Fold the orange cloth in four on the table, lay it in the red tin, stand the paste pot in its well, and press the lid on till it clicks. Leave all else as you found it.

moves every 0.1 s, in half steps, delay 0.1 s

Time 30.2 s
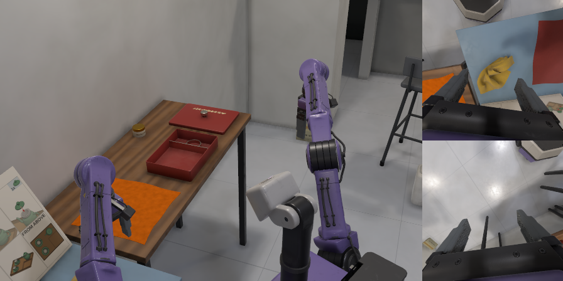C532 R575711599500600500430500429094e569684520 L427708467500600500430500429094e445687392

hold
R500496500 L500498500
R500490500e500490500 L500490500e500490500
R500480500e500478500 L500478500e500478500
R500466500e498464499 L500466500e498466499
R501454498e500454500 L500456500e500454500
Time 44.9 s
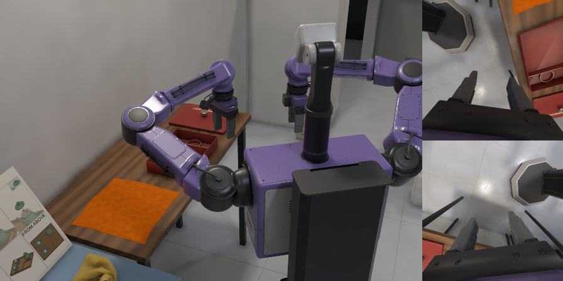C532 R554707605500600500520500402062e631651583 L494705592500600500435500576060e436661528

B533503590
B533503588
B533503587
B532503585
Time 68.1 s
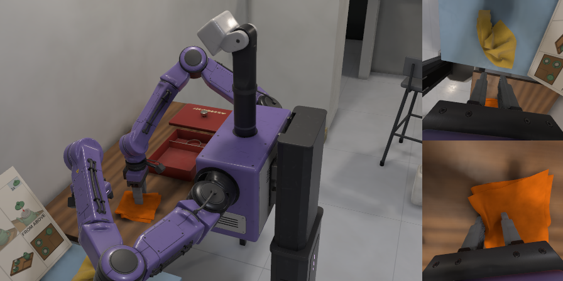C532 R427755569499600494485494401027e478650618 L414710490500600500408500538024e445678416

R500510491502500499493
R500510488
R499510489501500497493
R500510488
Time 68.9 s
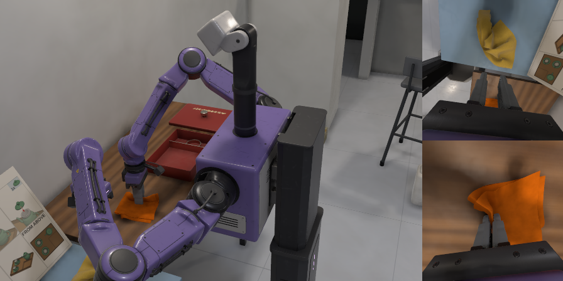C532 R427755566498600495485494401008e477650615 L414710490500600500408500538024e445678416

R502510495
hold
hold
R503482501495500498500e512498521
R505452504488500500500e527490540
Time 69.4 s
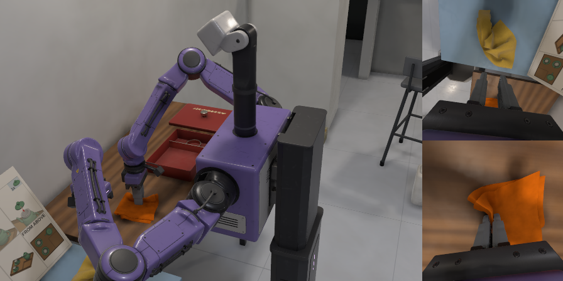C532 R427754566499600494485494401006e477650615 L414710490500600500408500538024e445678416

R502424512483500502495e544484560
R505410522480500504500
R508402535472500504500
R512396548468502504500
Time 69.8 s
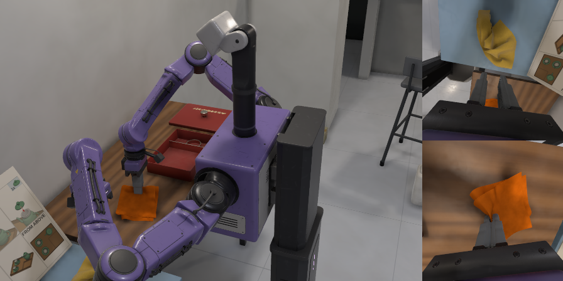C532 R428741569497598483485483403004e485647626 L414710490500600500407500538024e445679416

R525400566464508506500
R541412580464516508500e628518613
R562432589465524508500e647532611
R575452591470532507500e658544598
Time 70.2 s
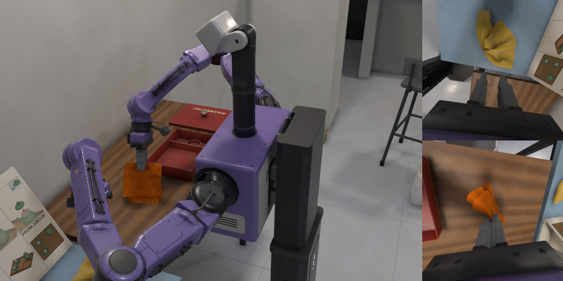C532 R433725581490593464479463410004e506649645 L414710490500600500408500538024e445678416

R575468582475532504500
R565478565480528504500
R542488539
R521494518493508499500
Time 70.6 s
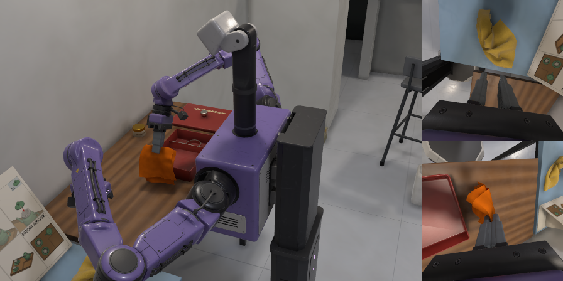C532 R444720593480587455467450420004e528657655 L414710491500600500408500538024e445678416

hold
R500502500499502498500
hold
hold
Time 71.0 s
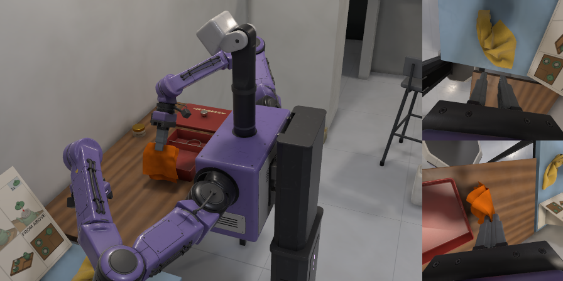C532 R445720593480587454466450420004e530657656 L414711490500600500407500538024e445678416

hold
hold
hold
hold
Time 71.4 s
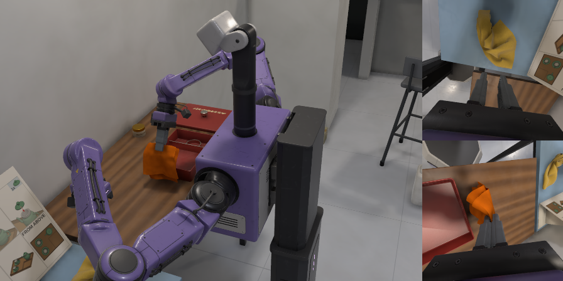C532 R445721593480587454466450420004e530657656 L414710490500600500408500538024e445678416

hold
hold
hold
hold
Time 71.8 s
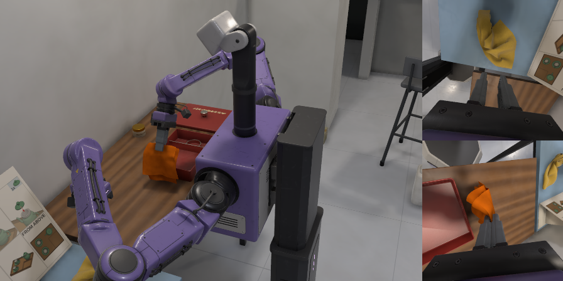C532 R445721593480587454466450420004e530657656 L414710490500600500408500538024e445678416

hold
hold
hold
hold
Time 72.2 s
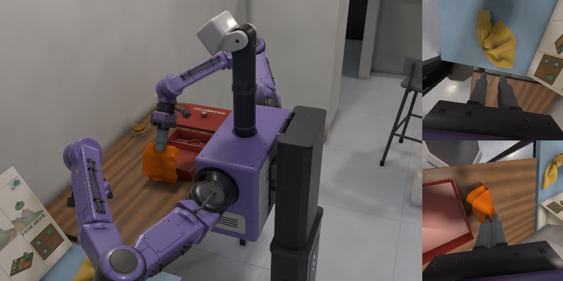C532 R445721593480587454466450420004e530657656 L414710490500600500408500538024e445678416

hold
hold
hold
hold
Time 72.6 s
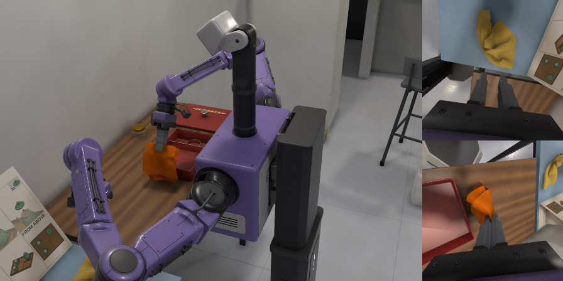C532 R445721593480587454466450420004e530657656 L414710490500600500408500538024e445678416

hold
hold
hold
hold
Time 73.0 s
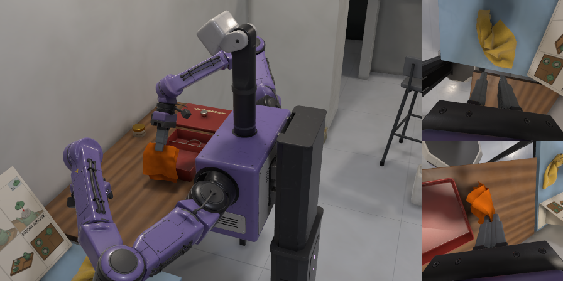C532 R445721593480587454466450420004e530657656 L414710490500600500408500538024e445678416

hold
hold
hold
R512510523495500503500
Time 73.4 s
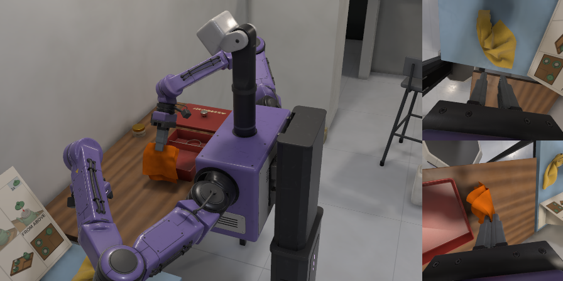C532 R445721593480587454466450420004e530657656 L414710490500600500408500538024e445678416

R523520547491500505500
R532530567487500505500
R536534574487500505500
R533538573489502504500
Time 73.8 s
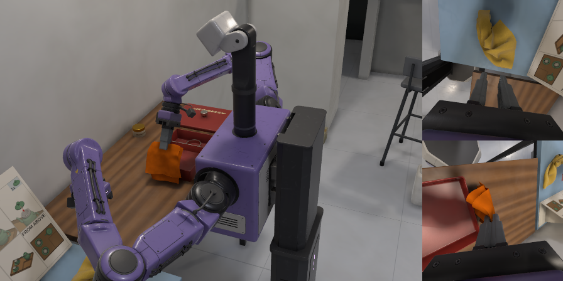C532 R449725602478583449467444424004e540667659 L414710491500600500408500538024e445678416

R532542571490502503500
R531546570492500502500
R531550570495500503500
R530554568496500502500
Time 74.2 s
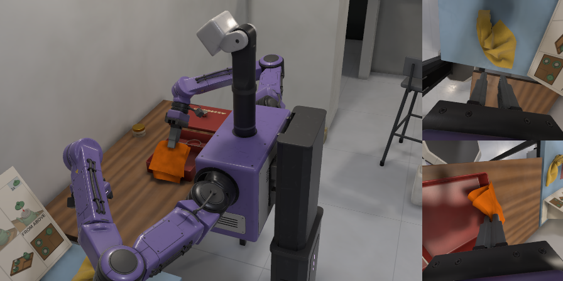C532 R455732614476580445468439427004e550680660 L414710490500600500408500538024e445678416

R529558566
R527562563505500497500
R526568561511500494500
R524570556519500492500
